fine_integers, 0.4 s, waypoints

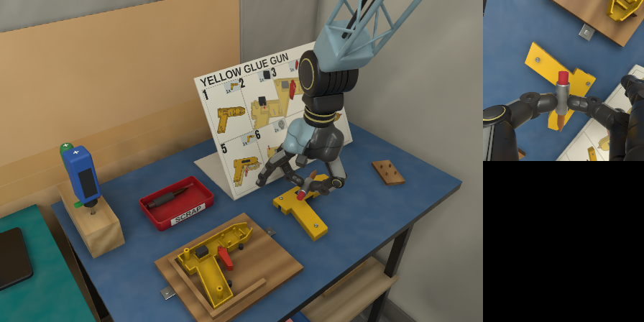R 636 -322 829, 6 1 -100, 94 35 6, 12, tips 0 -20 158, 30 95 176, 0 15 160, -30 96 176. Camera 233 230 1407, 59 -53 -60, -67 -74 -1
63598,-32223,82905,17721,25412,646,1194,0,-2037,15800,3034,9477,17605,0,1487,16013,-3034,9560,17605

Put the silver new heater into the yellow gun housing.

66716,-17225,83168,21862,21714,778,0,0,-1549,15574,3034,9439,17621,0,698,15603,-3034,9521,17622
